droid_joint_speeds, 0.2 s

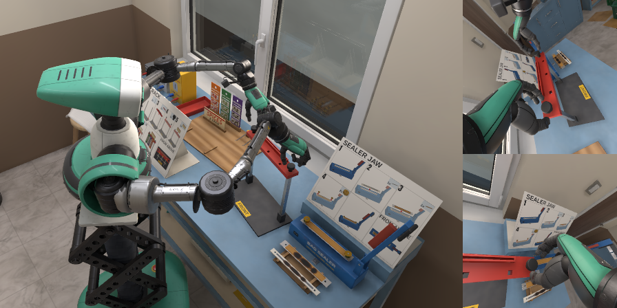R joints 100 19 -86 75 61 -81 65, 624 -29 340, 0 0 -100, 99 -13 0, 38, tips 15 21 124, 23 73 126, 6 73 125, -10 40 66, -21 39 59. L joints 89 59 -71 93 103 -71 -25, 533 216 341, 0 0 -100, -55 84 0, 37, tips 15 -21 124, 23 -73 125, 7 -73 125, -10 -41 65, -22 -39 60. Torso joints 295. Base. Camera 202 -1042 1317, 14 73 -66, 99 -15 4

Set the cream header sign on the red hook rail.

[0.07, 0.54, 0.14, 0.55, 0.10, -0.15, -0.12, 0.61, 0.000, 0.000, 0.000, 0.000, 0.000, 0.000, 0.000, 0.000, 0.000, 0.000, 0.000, 0.000, 0.000, 0.000, 0.000, -0.02, 0.50, 0.11, 0.34, -0.06, 0.07, 0.36, 0.61, 0.000, 0.000, 0.000, 0.000, 0.000, 0.000, 0.000, 0.000, 0.000, 0.000, 0.000, 0.000, 0.000, 0.000, 0.000, 0.000, 0.000, 0.000, 0.00]
